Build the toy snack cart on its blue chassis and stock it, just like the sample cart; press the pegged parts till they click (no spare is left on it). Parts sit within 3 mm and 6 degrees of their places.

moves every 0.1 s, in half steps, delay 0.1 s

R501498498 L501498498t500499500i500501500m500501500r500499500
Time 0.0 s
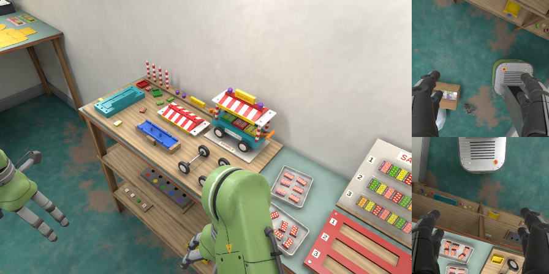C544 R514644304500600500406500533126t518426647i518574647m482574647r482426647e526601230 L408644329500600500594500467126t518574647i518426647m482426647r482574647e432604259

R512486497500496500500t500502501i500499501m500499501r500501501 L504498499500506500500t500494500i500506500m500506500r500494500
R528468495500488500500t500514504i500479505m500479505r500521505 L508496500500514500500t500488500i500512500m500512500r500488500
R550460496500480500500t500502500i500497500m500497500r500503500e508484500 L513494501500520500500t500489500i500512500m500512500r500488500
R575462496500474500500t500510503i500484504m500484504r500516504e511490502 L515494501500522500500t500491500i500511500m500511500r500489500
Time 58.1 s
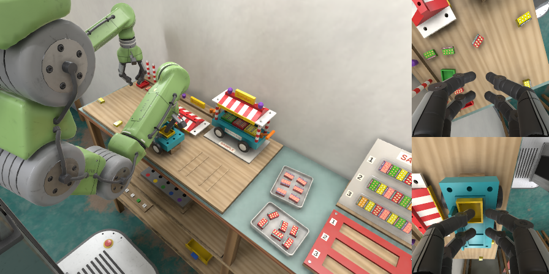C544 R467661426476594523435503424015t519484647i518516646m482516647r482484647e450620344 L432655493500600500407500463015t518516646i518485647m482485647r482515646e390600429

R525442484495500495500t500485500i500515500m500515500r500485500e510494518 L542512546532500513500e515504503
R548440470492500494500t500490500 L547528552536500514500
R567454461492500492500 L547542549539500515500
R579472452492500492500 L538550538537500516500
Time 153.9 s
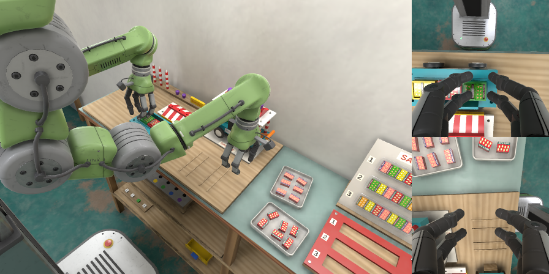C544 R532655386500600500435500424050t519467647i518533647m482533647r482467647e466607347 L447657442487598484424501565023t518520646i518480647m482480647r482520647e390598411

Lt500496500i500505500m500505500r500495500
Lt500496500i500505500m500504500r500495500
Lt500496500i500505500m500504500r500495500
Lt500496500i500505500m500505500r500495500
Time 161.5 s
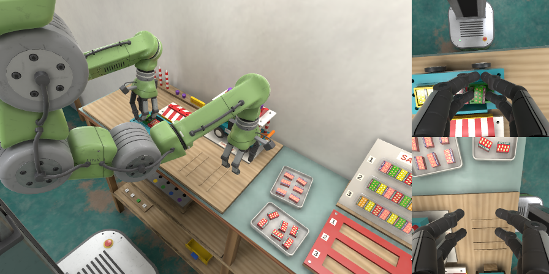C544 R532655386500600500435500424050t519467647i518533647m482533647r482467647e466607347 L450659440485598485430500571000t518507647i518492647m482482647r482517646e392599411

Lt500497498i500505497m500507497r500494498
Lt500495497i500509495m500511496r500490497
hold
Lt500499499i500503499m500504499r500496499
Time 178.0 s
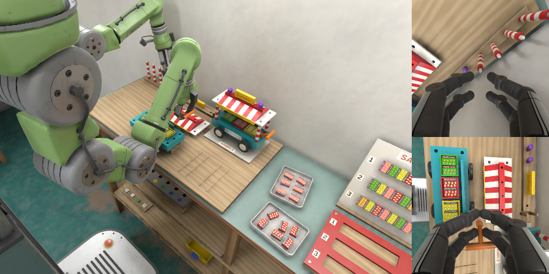C544 R484648433491596527564485575000t519493646i518506646m482509647r482489647e459628360 L467650516520598501490501600020t518518647i518482647m482482646r482518647e409599453

R471540439
R482538461
R491524480
hold
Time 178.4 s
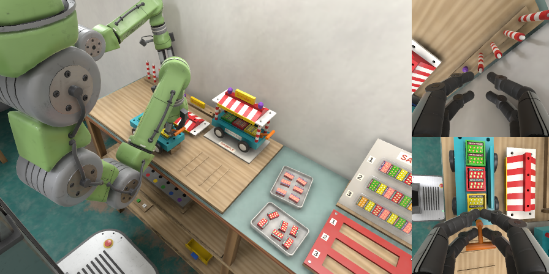C544 R478655422491596526564485576000t519493646i518506646m482509647r482489647e452634347 L467650516520598501490501600020t518518647i518482647m482482646r482518647e409598453

hold
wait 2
R500500498
R501500498498498499500
R503502497498496499500
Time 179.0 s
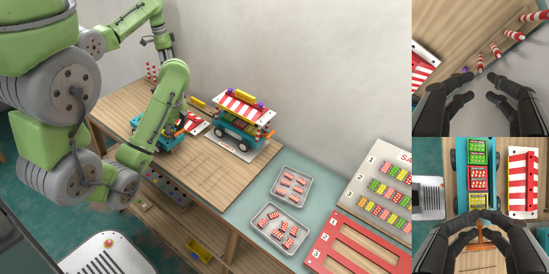C544 R478656421491596526564486576000t519493646i518506646m482509647r482489647e452634346 L467650516520598502490501600020t518518647i518482647m482482646r482518647e409599453

R503504497498496500500
R501504498498498500500
R500504498e500496500
R498504499e498498499
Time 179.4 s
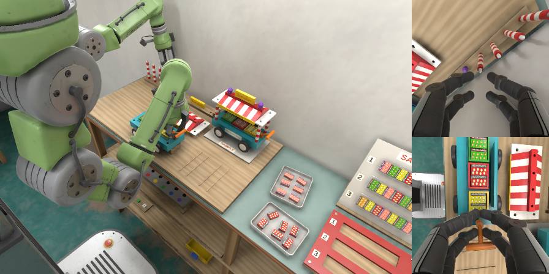C544 R479657421490597524562487577000t519493646i518506646m482509647r482489647e452634347 L467650516520598501490501600020t518518647i518482647m482482646r482518647e409599453

R498506499e500502498
R498510499e500504500
R500510498e500504498
R500508498e500502498
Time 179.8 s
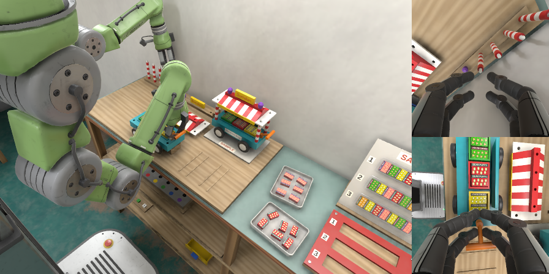C544 R478659421490597524562487577000t519493646i518506646m482509647r482489647e452634346 L467650516520598502490501600020t518518647i518482647m482482646r482518647e409598453

hold
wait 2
R500500498t500501500i500498500m500494498r500506498
Rt500497500i500503500m500499499r500502499
Rt500493501i500508501m500505500r500497500
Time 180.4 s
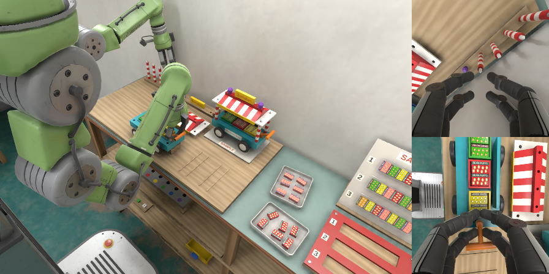C544 R478660421490597524562487577000t519493646i518507646m482509647r482489647e451634345 L467650516520598502490501600020t518518647i518482647m482482646r482518647e409598453

Rt500492501i500509501m500507500r500495500
Rm500507500r500495500
Rm500504500
hold
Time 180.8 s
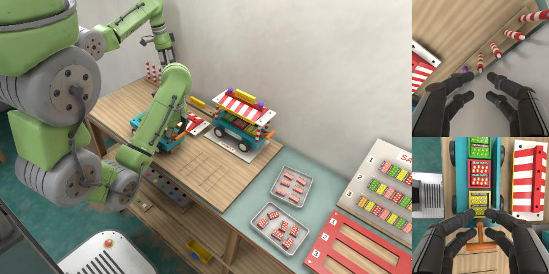C544 R478660421490597524562487577014t519485647i518515647m482516647r482485647e451634345 L467650516520598501490501600020t518518647i518482647m482482646r482518647e409598453

hold
R498492499
R495482503
R493478504
R495482503
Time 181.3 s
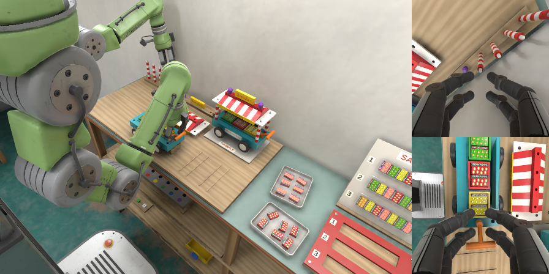C544 R478659421491597524562487577015t519484647i518516647m482516647r482484647e452633346 L467650516520598502490501600020t518518647i518482647m482482646r482518647e409598453

R497490503499500502500t500506500i500494500m500494500r500506500
R496496501498502509500
R498500500497502513500t500506500i500494500m500494500r500506500
R499502502497502513500t500506499i500494499m500494499r500506499e509486510 Le502500501
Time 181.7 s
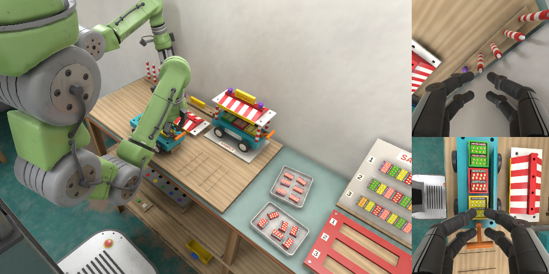C544 R477656422488597523563490577008t519489647i518512647m482513647r482487647e453632348 L467650516520598501490501600020t518518647i518482647m482482646r482518647e409598453

R499502502497502513500t500506500i500494500m500494500r500506500
R496502501497500513500i500495500m500494500r500506500
R498506499496500509500t499505498i500492497m500492497r500508497
R498508499t499510495i500485493m500486493r500514493
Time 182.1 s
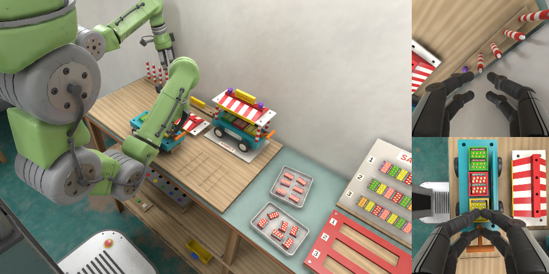C544 R477657423480596521564497577000t519494647i518508647m482507647r482493647e454630350 L467650516520598501490501600020t518518647i518482647m482482646r482518647e409599453

R500506498t500504498i500493497m500495497r500505497
R500504498t500505498i500493497m500494498r500506498
Rt500504498m500494498
Rr500505498
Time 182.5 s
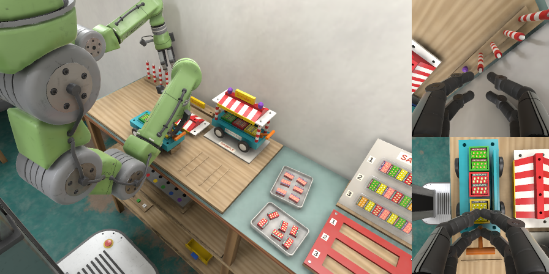C544 R476658423477595520564500577000t519495647i518507647m482506646r482494646e455630350 L467650516520598502490501600020t518518647i518482647m482482646r482518647e409599453

Ri500494497 L500498498
R500508498
R497514497t500504498m500494497
R497520497
R497526495m500495498
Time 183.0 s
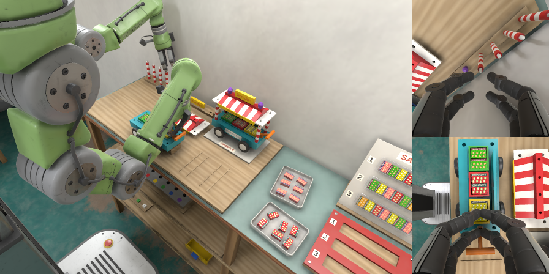C544 R476658423477595520564499577000t518495647i518507647m482506646r482494646e455630350 L467650516521598502490500600020t518518647i518482647m482482646r482518647e409599453

R497532495r500505499
R497534495t500503498
R499534496i500495498
hold
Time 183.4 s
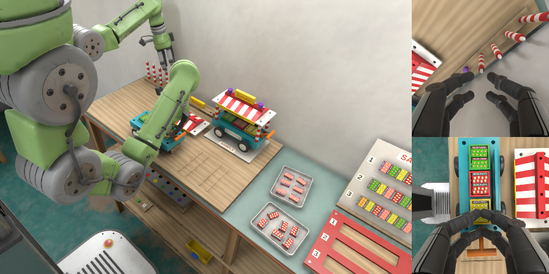C544 R476659423478596520564498576000t518494647i518507647m482509647r482495643e455631350 L467649516521598502490500600020t518518647i518482647m482482646r482518647e410598453

Rm500492498
hold
hold
R501522496r500505502
R501510498m500491498 L502504501
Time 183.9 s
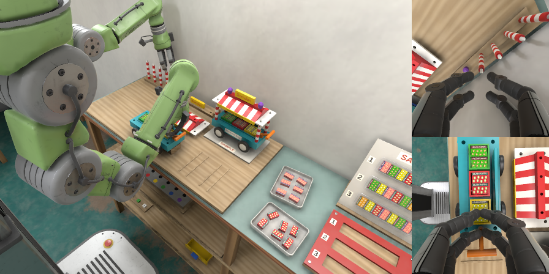C544 R476659423479596520565498576000t518494646i518506647m482508646r482495643e455631350 L467649516521598502490500600020t518518647i518482647m482482646r482518647e410598453

R502498500t500503498i500496498r500505501 L505518503500502500500
R502486500t500502498m500492497 L507532502
R508468500501498498500t500495500i500504500m500500498r500497501 L504536499
R515450501500496492500t500481501i500519501m500515500r500483501 L497530497t500497500i500503500m500502500r500497500
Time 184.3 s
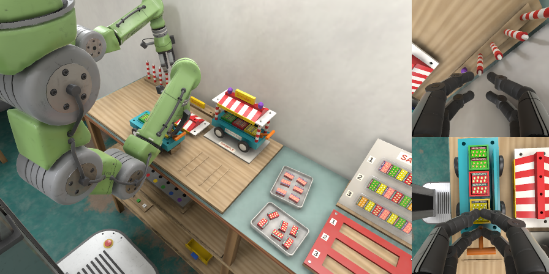C544 R476658423478596519564500577000t518494646i518506647m482507648r482495646e455630351 L467653517520598501491501600020t518518647i518482647m482482646r482518647e410599453

R519446502499494486500t500472501i500528501m500525500r500473501 L497518497t500494500i500505500m500504500r500495500
R526446504498492482500i500525500m500524500r500476500 Li500505500m500505500
R532450505498492482500i500515499 Lt500494500i500505500m500505500r500495500
R535456500498494482500t500497499i500506499 Lt500494500i500505500m500505500r500495500
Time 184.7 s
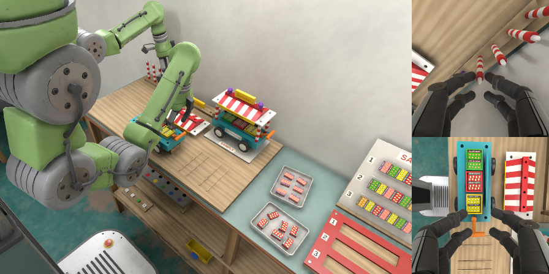C544 R480648424484597517562496579037t518472647i518525648m482523647r482477647e456620353 L468658517521598501491501600013t518514647i518485647m482484646r482514647e410601453

R539472484497498488500i500501500r500497500 Lt500499500i500501500m500505500r500495500
R544490469497500495500t500501500 Lm500505500r500495500
R548500460495502497500 Lm500505500r500495500
R548502460495504497500 Lm500505500
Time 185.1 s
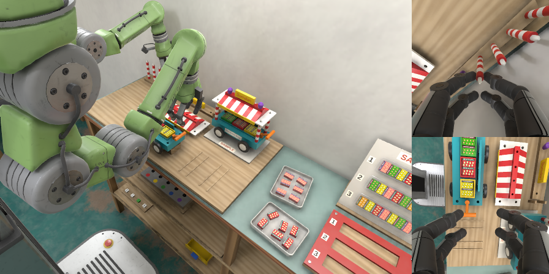C544 R490641421494599514558492581053t518466646i518534647m482533647r482467647e458614354 L468658517521598501491501600009t518512647i518486647m482491647r482508647e410601453

R548502460495504497500i500499500 Lt500495498i500506498m500503498r500496498
R548502460495502497500t500501500 Lt500491497i500511496m500508496r500491496
R546502460495502497500 Lt500493497i500510496m500506496r500493496
R546502460495504497500
